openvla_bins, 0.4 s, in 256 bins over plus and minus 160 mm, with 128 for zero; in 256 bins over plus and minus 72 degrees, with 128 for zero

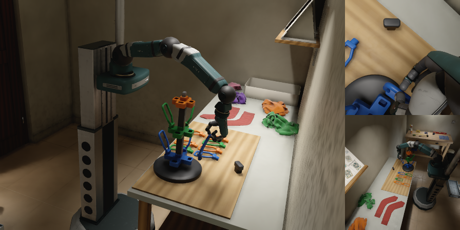R 168 100 1497, -66 48 58, 59 81 0, 0, tips 18 35 107, 19 55 108, 6 44 66. Base. Camera 1727, 7 -92 -39

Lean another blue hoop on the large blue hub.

108 126 133 135 127 136 0 128 128 128 128 128 128 128 128 128 128 128 128
